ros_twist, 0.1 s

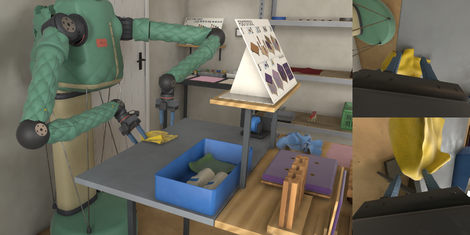R 424 -100 792, 71 -1 -71, 71 0 71, 57. L 493 37 861, 0 0 -100, 100 0 0, 50. Base. Camera 1311 -1423 1385, -44 85 -28, 88 47 2

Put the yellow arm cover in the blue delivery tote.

right_twist: {linear: {x: 0.003, y: 0.005, z: 0.004}, angular: {x: 0.00, y: 0.00, z: 0.00}}
right_gripper: {position: 0.044}
left_twist: {linear: {x: 0.003, y: 0.001, z: -0.010}, angular: {x: 0.00, y: 0.00, z: 0.00}}
left_gripper: {position: 0.046}
cmd_vel: {linear: {x: 0.000, y: 0.000}, angular: {z: 0.00}}
